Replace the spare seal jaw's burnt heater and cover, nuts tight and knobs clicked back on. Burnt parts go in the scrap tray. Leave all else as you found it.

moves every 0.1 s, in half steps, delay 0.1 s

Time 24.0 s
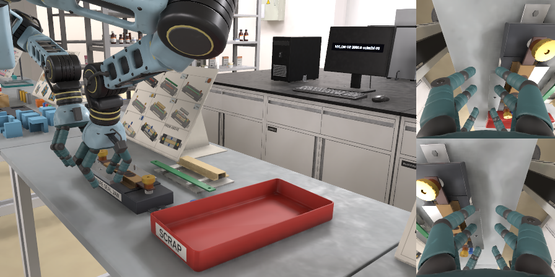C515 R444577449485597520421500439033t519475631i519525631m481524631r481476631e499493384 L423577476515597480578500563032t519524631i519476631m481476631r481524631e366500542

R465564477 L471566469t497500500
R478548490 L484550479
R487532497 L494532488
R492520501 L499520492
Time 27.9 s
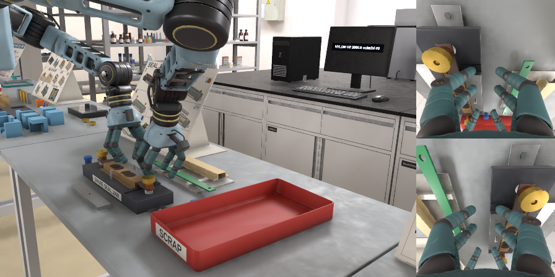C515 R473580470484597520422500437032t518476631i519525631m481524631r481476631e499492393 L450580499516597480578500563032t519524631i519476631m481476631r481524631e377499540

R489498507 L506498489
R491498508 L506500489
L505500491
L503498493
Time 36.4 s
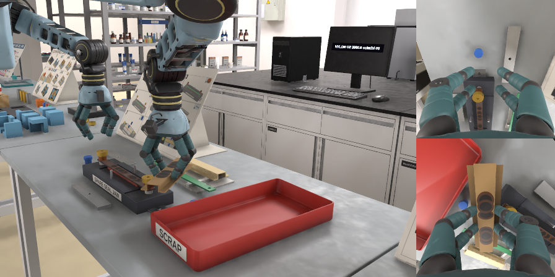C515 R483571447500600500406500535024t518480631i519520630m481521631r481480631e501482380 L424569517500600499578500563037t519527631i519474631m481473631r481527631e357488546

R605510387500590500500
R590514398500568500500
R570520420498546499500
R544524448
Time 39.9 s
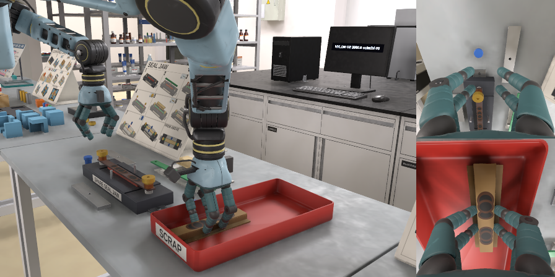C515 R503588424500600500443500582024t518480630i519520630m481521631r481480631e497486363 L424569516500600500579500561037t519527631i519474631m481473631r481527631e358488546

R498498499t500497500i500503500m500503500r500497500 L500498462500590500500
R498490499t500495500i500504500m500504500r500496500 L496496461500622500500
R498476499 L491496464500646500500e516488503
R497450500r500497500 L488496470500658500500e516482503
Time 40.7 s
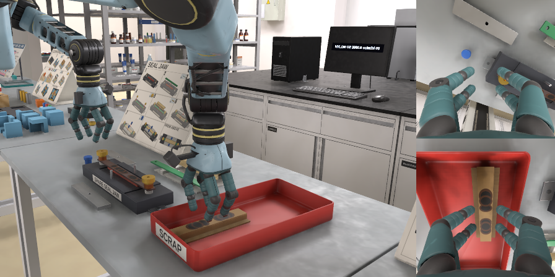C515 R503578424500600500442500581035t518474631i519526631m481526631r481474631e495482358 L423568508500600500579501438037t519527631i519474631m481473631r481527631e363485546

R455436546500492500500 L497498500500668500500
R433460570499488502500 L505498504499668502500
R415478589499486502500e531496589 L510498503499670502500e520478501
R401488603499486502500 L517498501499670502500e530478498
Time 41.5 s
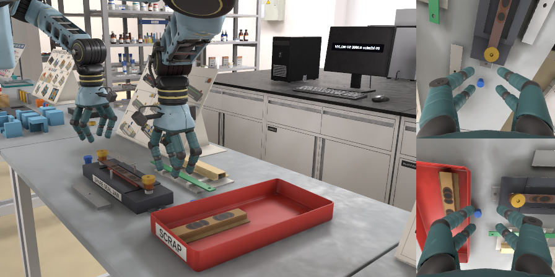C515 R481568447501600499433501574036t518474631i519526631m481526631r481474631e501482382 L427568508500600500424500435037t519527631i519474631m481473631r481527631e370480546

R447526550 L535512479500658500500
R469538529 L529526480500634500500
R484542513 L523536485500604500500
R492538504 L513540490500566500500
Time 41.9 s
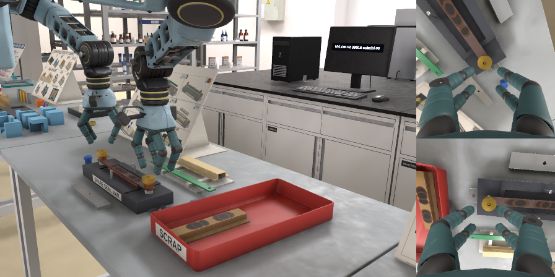C515 R474571455500600499431501572036t518474631i519526631m481526631r481474631e501485391 L431570505500600500400500501037t519527631i519474631m481473631r481527631e376479544

R497528500 L505536494
R498520499 L500528497
R498512499 L498520499
hold
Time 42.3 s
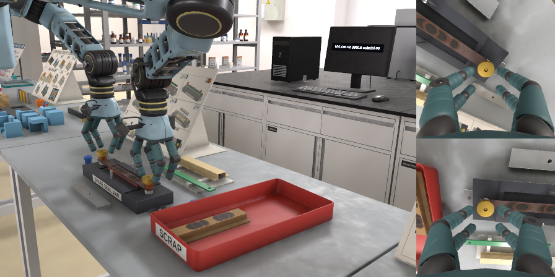C515 R473576456500600499431500572036t518474631i519526631m481526631r481474631e500488392 L433576504500600500404500529037t519527631i519474631m481473631r481527631e380482543

hold
hold
hold
R498500499500498500500t500505500i500495500m500495500r500505500 L497498497500498500500t500495500i500506500m500506500r500495500
R498500499500496500500t500511500i500489500m500489500r500511500 L497498497500496500500t500489500i500512500m500512500r500489500
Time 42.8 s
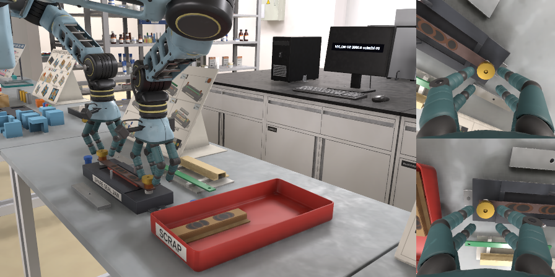C515 R473577456500600500431500572036t518474631i519526631m481526631r481474631e500488392 L433577504500600500404500530037t519527631i519474631m481473631r481527631e380482543

R498500499500494500500t500511500m500489500r500511500 Lt500489500i500512500m500512500r500489500
R498498499500494500500t500510500i500489500m500489500r500511500 L497500497500494500500t500489500i500511500m500511500r500489500
R497498500501494498500t500514494i500478490m500480491r500520491 L497500497500494500500t500493497i500513495m500510496r500490496
R497500500501490498500t500529483i500457472m500463474r500537474 L497502497500490500500t500477488i500536479m500530481r500470482
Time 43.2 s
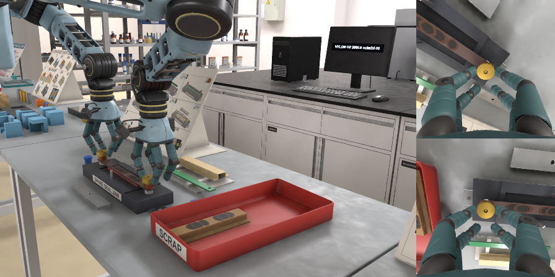C515 R473577455500600500429500570024t518481632i519521632m481514631r481486631e500488393 L433577504500600500404500527024t519520632i519480633m481486631r481515631e380482543

R493500502500472500500t500538472i500448451m500457457r500543457 L496502499500472500500t500464476i500551456m500542461r500458462
R490500502500448500500i500449453m500464464r500536464e500490516 L490500500500446500500t500462473i500552450m500538461r500462462e493502502
R485498506500410500500t500539473i500447451m500463463r500537463e500486523 L484498497500410500500t500460473i500553450m500537463r500463464
R479498506500378500500e499480530 L478498495500378500500
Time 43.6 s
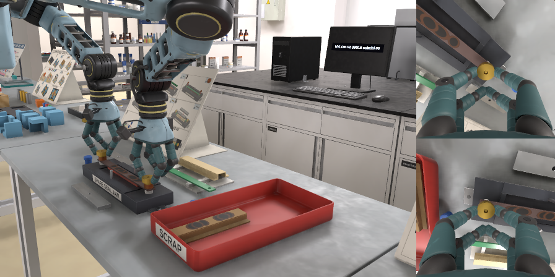C515 R472577456500600500419500558020t518482630i519519631m481504625r481496626e500487394 L432577504500600500401500511020t518518630i519482631m481496625r481505625e379483543

R473498504500354500500e499478530 L476498491500354500500
R472498500500342500500e498478532 L474498487500342500500
R471498495501338498500e497476529 L478498482500338500500
R473498489501336498500 L482498478500336500500
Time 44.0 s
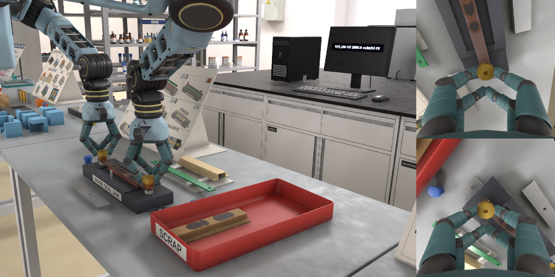C515 R469577457500600500401500489020t518482630i519519631m481504626r481496626e500484398 L429577503500600500419500442020t518518630i519482631m481496625r481505625e375486544

R475498483501336498500 L486498476500336500500
R479498478498336499500 L491498472500336500500
R483498476498336499500e499472514 L497498472500336500500
R489498473498336499500e503482497 L503498471500336500500
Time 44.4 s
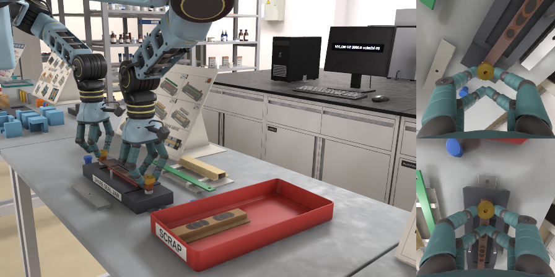C515 R466577455500600500444500417020t518482630i519519631m481504626r481496626e500480400 L427577500500600500491500400020t518518630i519482631m481496625r481505625e373491544

R494498472500336500500e503492487 L509498473500336500500
R500498472500338500500e505506471 L512498476501336498500
R505498471500338500500e505508468 L516498480501336498500
R511498473501338498500e506504464 L521498484501336498500
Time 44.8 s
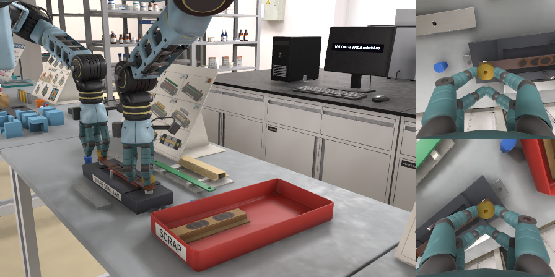C515 R465577451500600500525500403020t518482630i519519631m481504626r481496626e500480397 L428577496499600500569501428020t518518630i519482631m481496625r481505625e373496542

R516498477503336500500e503510464 L522498489501338498500
R519498482502336501500e504502470 L523498493500338497500
R523496488500336500500e502500478 L523498500500336497500
R525496492500336500500e502496481 L523498506501336498500
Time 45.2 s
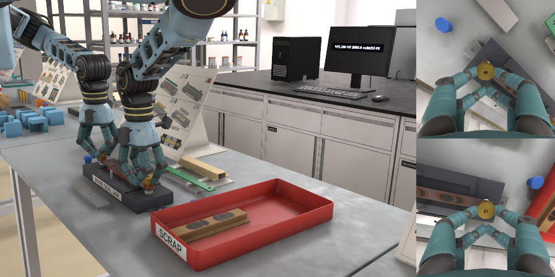C515 R467577448500600500584500446020t518482630i519519631m481504626r481496626e501480394 L431577495499600500600501494020t518518630i519482631m481496625r481505625e374500540

R525496497500336500500e500496490 L520498511501336498500t501461474i500553449
R525498505500336500500e500504490 L519498515501336498500
R522498510500338500500t500539475i500448450 L513498518501336498500
R520498514502338501500 L508498522501336498500
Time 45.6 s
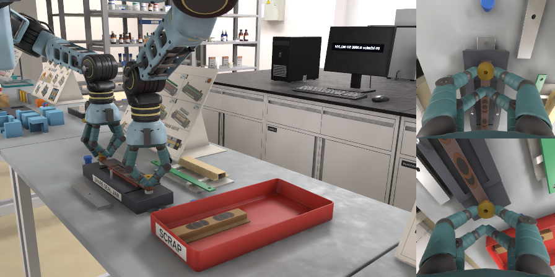C515 R471577448500600499596500529020t518482630i519519631m481504626r481496626e501480392 L435577496500600500570500571020t519518630i519482631m481496625r481505625e374505539

R516496518502336501500e499492514 L501498524500336500500
R512496520500344500500e499498514 L497498523500344500500
R506496515500384500500e498504512 L495498516500384500500
R502498510500430500500 L495498509
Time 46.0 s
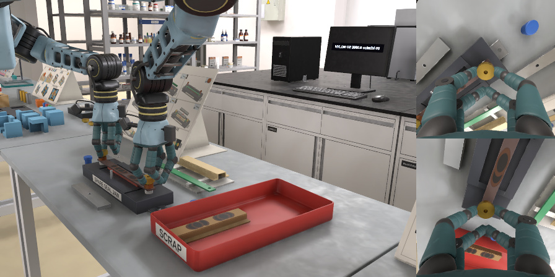C515 R474577450500600500542500591020t518482630i519519631m481504626r481496626e501479393 L436577500500600499492501600020t519518630i519482631m481496625r481505625e370509537

hold
hold
L497498497503496500500
hold
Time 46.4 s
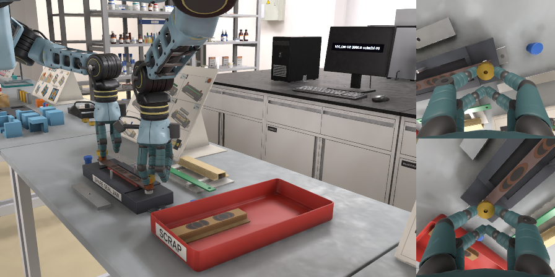C515 R474577452500600500513500599020t519482630i519519631m481504626r481496626e501480393 L436577501500600499464501593020t519518630i519482631m481496625r481505625e369510537

hold
hold
R498496499500502500500t500531483i500454466m500469475r500531474 L497498497500502500500t499469483i500546465m500531474r500469475
R498496499500504500500t500512496i500481492m500488493r500512493 L498498496500504500500t500489496i500519492m500512493r500488493
R498498499500506500500t500499500i500501500m500501500r500499500 L500498497500506500500t500501500i500499500m500499500r500501500
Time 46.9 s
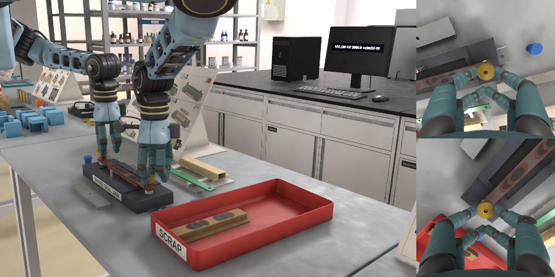C515 R474577452500600500513500599020t519482630i519519631m481505626r481496626e501480393 L436577501500600500463500593020t519519630i519482631m481496625r481505625e369510537

R498498496500514500500t500497500i500503500m500503500r500497500 L498498496500514500500t501503500i500497500m500497500r500503500
R495498491500554500500t500496500i500505500m500504500r500496500 L500498490500554500500t500504500i500495500m500496500r500504500e515486504
R491498482500600500500t500495500i500505500m500511503r500488503 L499498482500600500500
R486500479500640500500t500494500m500513504r500486504 L499498476500640500500
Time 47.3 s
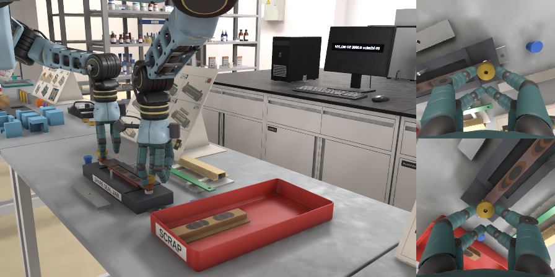C515 R474577451500600500521500598028t519478630i519522631m481508626r481492626e501480393 L436577501500600500471500596028t520522630i519478631m481493626r481508626e369510537

R483500476500660500500t500498501i500501500m500513504r500487504 L495498475502660501500t500499500i500498500m500492502r500507502
R479500481500668500500t500501500m500509502r500491502 L489498476502666501500t500499501m500488504r500510504
R476500485500670500500m500506501r500495501 L485498477500670500500t500500501m500488504r500511504
R472500493500670500500t500501500e496528489 L479500481500670500500m500490503r500509503e514468511
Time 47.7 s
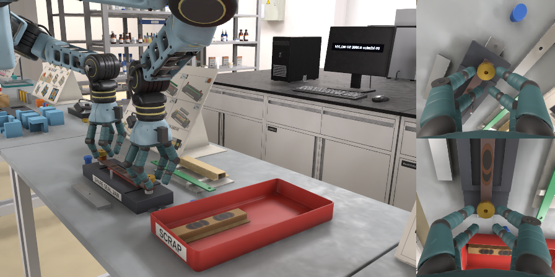C515 R472577448500600500588500547034t519475631i519525631m481522630r481478630e501485388 L435577497500600500554500584031t519523631i519476631m481484628r481516628e373505538

R471498497500670500500m500502501 L476500485499670502500t499501500r500506502
R473498504500670500500 L473500491500670500500m500496501r500504501
R474498510500672500500 L471498497500670500500
R476500514500672500500 L472498503500670500500
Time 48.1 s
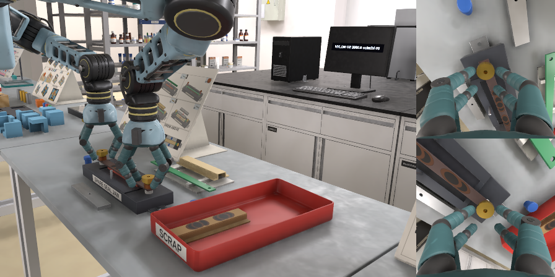C515 R468577448500600500596500472033t519475631i519525631m481524631r481476631e500488387 L433577495500600500598500522033t519524631i519475631m481477630r481523631e374502540

R479500519500670500500e492534509 L472498509500670500500
R485500521500670500500 L476500514500670500500r500501500
R493500525501670498500 L481498518500672500500e498460512
R497500526501672498500 L485498521502672501500e501458511
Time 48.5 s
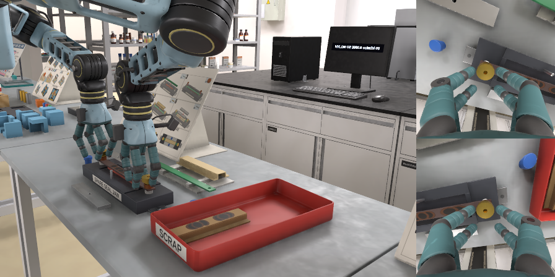C515 R465577450499600500538500408033t519475631i519525631m481524631r481476631e499494388 L429577496500600500578500438033t518524631i519475631m481476631r481524631e373497542

R503500525500672500500 L490498525502670501500
R508498522500670500500 L495498525500670500500
R515498520500670500500 L501498524499670502500
R519498515500670500500e490526497 L508498525499670502500
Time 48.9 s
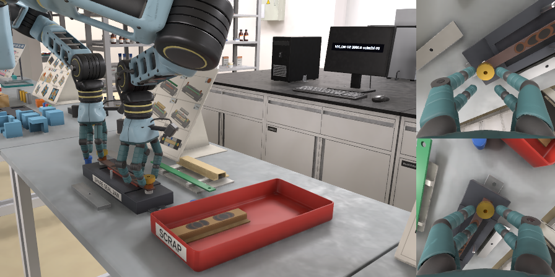C515 R466577455500600500442500418033t519475631i519525631m481524631r481476631e497500388 L427577500501600500489500401033t518524631i519475631m481476631r481524631e373489544

R521500512500670500500e491524492 L514500521500670500500
R525500505500670500500e492522488 L519500518500672500500
R526500500501672498500e490524484 L521498512500672500500
R525500492501672498500e489524478 L525498507500672500500
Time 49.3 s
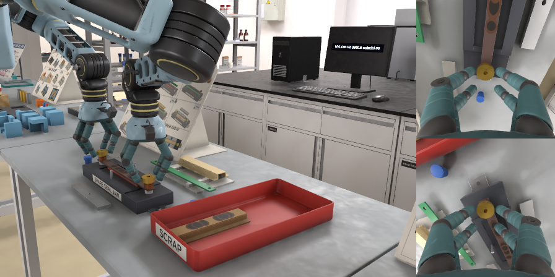C515 R469577457500600500400500493033t519475631i519525631m481524631r481476631e495504387 L429577503500600500416500446033t518524631i519475631m481476631r481524631e375485544

R522500489500664500500e490522477 L524498502500662500500
R516500490500620500500 L518498499500620500500
R509500492500572500500 L510498498500572500500
L503498500
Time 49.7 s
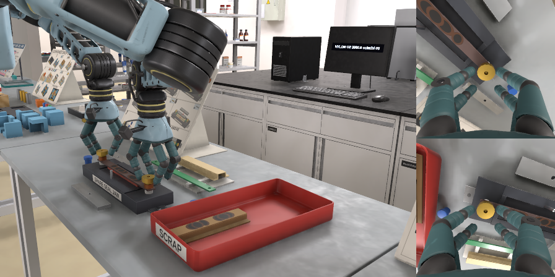C515 R473577456500600500421500562033t519475631i519525631m481524631r481476631e494506384 L432577504500600499401500516033t518524631i519475631m481476631r481524631e379483543

hold
R498498499
hold
hold
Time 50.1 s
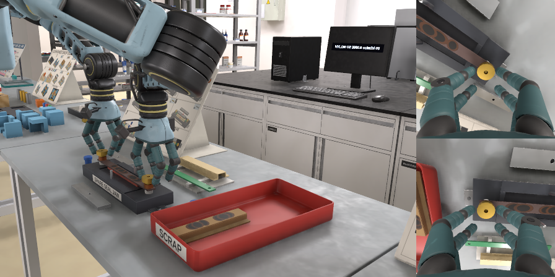C515 R473577455500600500431500572033t519475631i519525631m481524631r481476631e494507383 L433577504500600499404500529033t518524631i519475631m481476631r481524631e380482543

R497498500500498500500t500505500i500495500m500495500r500504501 L498500499t500495500i500506500m500504500r500496500
R497498500500496500500 L498500499501496498500
R497498500500494500500t500505500i500495500m500495500r500504500 Lm500504500r500496500
R496498502500486500500i500499500 L497500500500486500500t500501500i500501500m500504500r500496500
R491500505500446500500t500516494i500476490m500476490r500524490 L490500500500446500500m500504501r500496501
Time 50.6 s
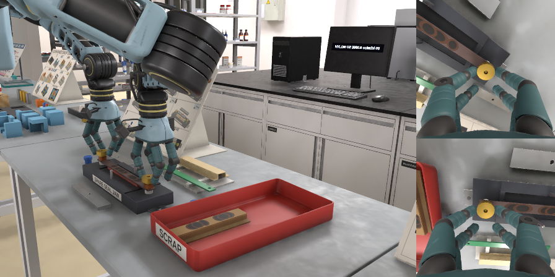C515 R473577456500600500429500570026t519479631i519522631m481519631r481480631e494507384 L433577504500600500404500527027t518522631i519479632m481480631r481520631e380482543

R484500507500400500500t500530484i500456472m500458472r500542472 L482500501500398500500t500491497i500514495m500511496r500489496e481510505
R478498508500360500500t500537475i500449457m500454458r500547459 L477500497500360500500t500474489i500537480m500533482r500467482e475516505
R472498506500340500500t500532480i500453464m500469474r500531474 L472500493500340500500t500462477i500550459m500546461r500454461e472518506
R472496500500334500500t500531483i500454468m500471478r500529478 L474498487500334500500t500462476i500550456r500462465
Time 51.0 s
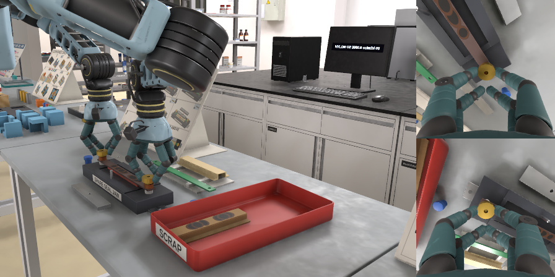C515 R471577457500600500402500518020t519482629i519519631m481504625r481495625e495504386 L430577504500600500405500469021t518519630i519482631m481495625r481505625e376484544

R471496495500330500500t500529484i500455469m500472479r500528479 L477498481500330500500t501464479i500548461m500532472r500468473
R472496487500330500500t500529485i500456470m500473480r500528480 L482498478500330500500t501467481i500547464m500530475r500470476
R475496483500330500500i500457471m500473480r500527480e512468510 L487498474500328500500t501468482i500546465m500529477r500471477
R479496478500330500500t499528486i500457472m500474481r500527481 L491498472500328500500t500468483i500545467m500528478r500472479
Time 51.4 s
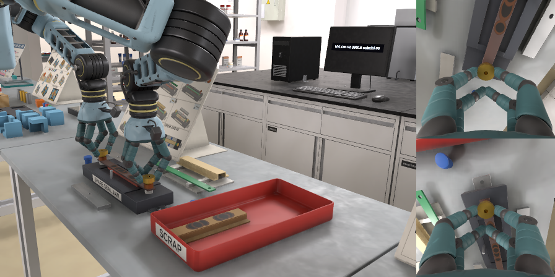C515 R467577456500600500424500435021t519482630i519519631m481505626r481495626e497501388 L427577501500600500464500407021t519519630i519482631m481496625r481505625e373489544

R485498475500330500500i500458473m500474482r500526482 L498498470500328500500t500469483i500545468m500528479
R491498472500330500500t499527487i500459474m500475483r500525483 L504498473500330500500t500469484i500544469m500527480r500473480e505532491
R495498471500330500500i500459475m500476483r500524483 L510498475501330498500t500470484e509532489
R503496471500330500500t500526488i500460476m500476484r500523484 L516498477501330498500e510532488
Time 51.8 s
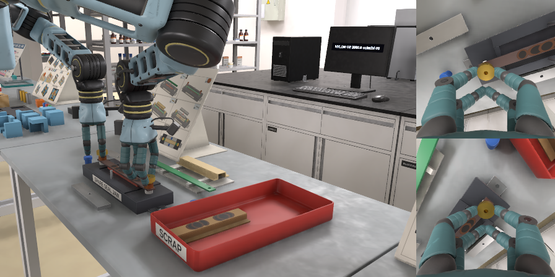C515 R465577453500600500491500400021t518482630i519519631m481505626r481495626e498497388 L427577498500600500540500409021t519519630i519482631m481495625r481505625e372493543

R509496473500328500500t500525488i500461477m500477485r500523485 L521498481501328498500t500470485i500543470m500526481r500474481e509536486
R515496476500328500500t500525489i500462478m500478486r500522486 L524498486500328500500e507534488
R519498479501330498500t500524489i500463479m500479486r500521487 L525498492501330498500
R523498485501330498500 L527498499501330498500
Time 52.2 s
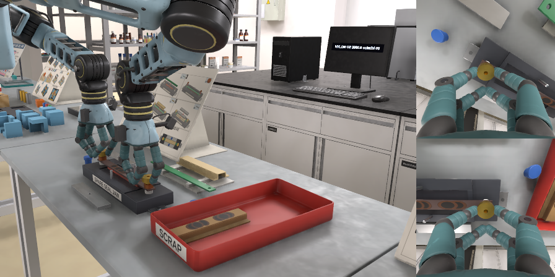C515 R466577449500600500572500431021t518482630i519519631m481505626r481495626e499492387 L430577495499600500597501474021t518519630i519482631m481495625r481505625e374498541

R523498490500330500500i500464480m500480487r500520487e507460503 L526498503501330498500t500471486i500543471r500475482
R525496497500328500500t500523490i500465481m500481488r500519488 L524498509501328498500m500525482
R526496503500328500500 L521498515501328498500t500472486i500542472r500475483
R524496509500330500500 L516498521501330498500m500525483
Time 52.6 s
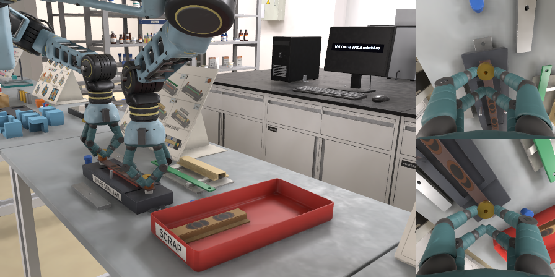C515 R471577448500600500597500524021t519482630i519519631m481505626r481495626e501485388 L435577496499600500573501568021t518519630i519482631m481495625r481505625e374504539

R521496515500330500500t500522491i500466482r500518489 L512498523501330498500e485522493
R516498518500330500500 L505498525501330498500t500473487i500542473m500524484r500476484
R514498521500336500500m500482489 L501498524501338498500
R507498516500378500500 L498498519501378498500i500541474m500523484r500477484
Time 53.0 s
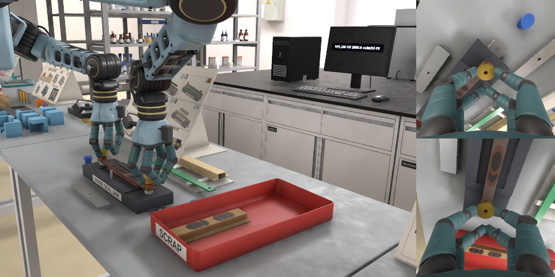C515 R473577450500600500553500585021t519481630i519519631m481505626r481495626e501482390 L436577499500600500505501600021t518519630i519482631m481495626r481505626e372507538

R502496510500426500500t500521491i500467483m500483490r500517490 Lt500474488i500540475r500478485
Ri500468483 Lm500522485
Ri500468484m500484491r500516491
Rt500520492i500469484 Li500539476r500479486
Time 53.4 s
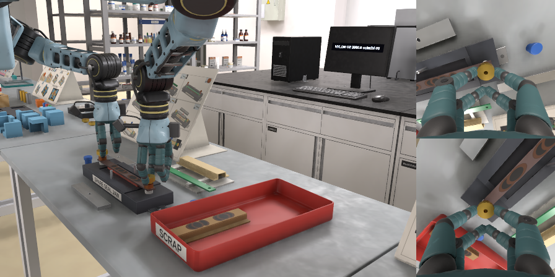C515 R474576452500600500513500599021t519481630i519519631m481505626r481495626e501480393 L436577501500600500463500593021t518519630i519482631m481495626r481505626e369509537

R498498499
Rt500515495i500476490m500488494r500512494 Lt500480492i500531484m500517490r500484490
R498498499500502500500t500505498i500491497m500496498r500504498 L500498500500502500500t500493498i500511496m500506497r500494497
R500498497500512500500t500499500i500501500m500501500r500499500 L501498498500512500500t500501500i500499500m500499500r500501500
R496498492500554500500t500497500i500503500m500503500r500497500e501502493 L502498491500554500500t500503500i500497500m500497500r500503500
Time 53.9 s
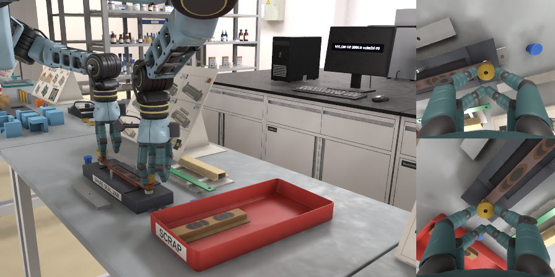C515 R474576452500600500513500599023t519480631i519520631m481506627r481494627e501480393 L436577501500600500463500593023t518520630i519481631m481494626r481506626e369509537

R493498484500602500500t500496500i500505500m500505500r500495500e501508483 L501498483500602500500t500504500i500496500m500496500r500504500
R488498480500640500500t500495500i500505500m500512502r500488502e500514477 L499498476500642500500
R484500479500660500500t500495500i500503500m500513503r500487503e500524472 L494500472500660500500
R478498482500666500500t500499500i500501500m500512503r500488503e498528477 L489498473500668500500t500499500i500499500m500492502r500508502
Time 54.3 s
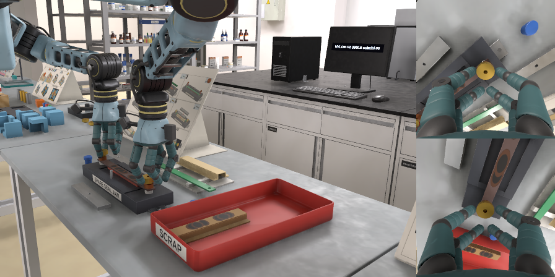C515 R473576449500600499567501574034t519474631i519525631m481516629r481484628e501482390 L436576499500600500523500597031t518524630i519477631m481491626r481510626e372507538

R474500484500670500500m500508502r500492502e498530477 L483500476500670500500t500500501i500499500m500489503r500511503
R473500491501670498500e497530485 L478498480500670500500m500488504r500511504
R473500496501672498500m500503501r500497501e495534491 L476500485500670500500m500491503r500509503
R472500503500672500500e494534498 L473498491500670500500t500501500m500494502
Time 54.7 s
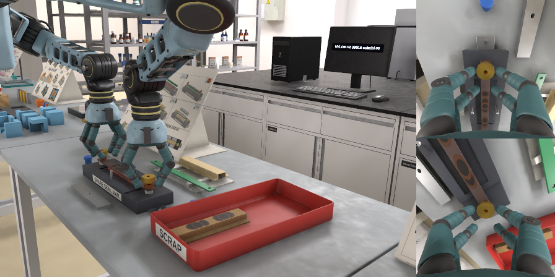C515 R469576448500600500600500495034t519475631i519525631m481523630r481477630e500487387 L434576495500600500590500544032t518524631i519476631m481479630r481521630e374503539

R472498509500672500500e494534501 L471498497500672500500r500504501
R476498514500672500500e492536507 L472498503500672500500
R479498519501672498500e492536507 L472498509500672500500
R487500523501672498500e491536508 L476500514500670500500m500499500
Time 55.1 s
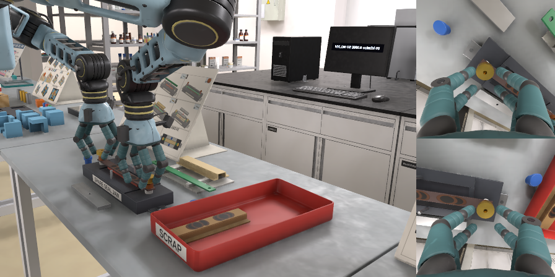C515 R466576450500600500558500419034t519475631i519525631m481524631r481476631e499492387 L430576496500600500590500457033t518525631i519476631m481476631r481524631e373498542

R491500524500672500500e490536510 L479500516500672500500
R497500526500670500500e491534508 L485500521502672501500
R503500525500670500500e489534507 L490498525502672501500
R508500522500670500500e489532504 L497498526500670500500
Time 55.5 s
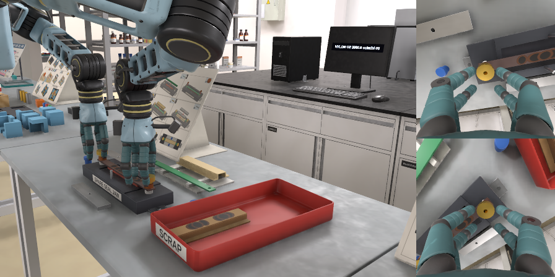C515 R465576454500600500473500404034t519475631i519525631m481524631r481476631e498497389 L427577499500600500523500403033t518525631i519476631m481476631r481524631e373492543

R515500520500672500500e490530500 L501498527499670502500
R519500515501672498500e489528494 L507498523499670502500
R522498510501672498500e489528491 L512498520500672500500
R525498505501672498500e490526487 L517498517500672500500
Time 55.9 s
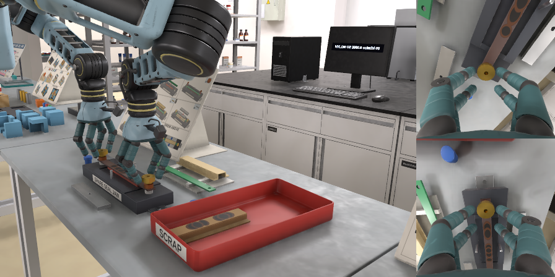C515 R468576457500600500408500461034t519475631i519525631m481524631r481476631e496502388 L428576502500600500439500421033t518525631i519476631m481476631r481524631e374487544

R524500499500672500500e491524482 L523498513500672500500
R525500492500670500500 L525498507500672500500
R522500489500662500500 L524498502500664500500
R516500490500620500500 L518498499500622500500
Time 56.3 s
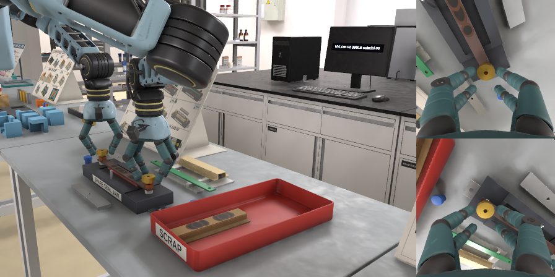C515 R471576456500600500407500537034t519475631i519525631m481524631r481476631e495504386 L431576504500600500401500488033t518525631i519476631m481476631r481524631e377484544

R509500492500572500500
hold
L500500500
hold
